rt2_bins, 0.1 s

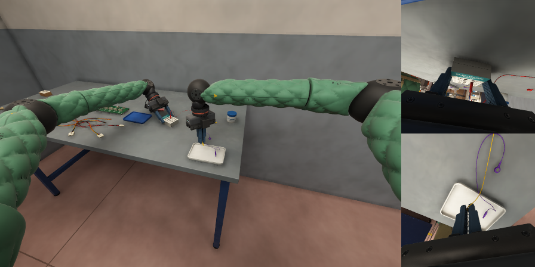R 683 81 57, -9 -6 -99, 61 -80 -1, 4. L 896 304 22, -37 -60 -71, 85 -53 1, 60. Camera 150 15 477, 80 11 -58, 13 -99 0

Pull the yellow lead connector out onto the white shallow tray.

0 123 123 121 124 132 127 255 128 128 128 128 128 128 139
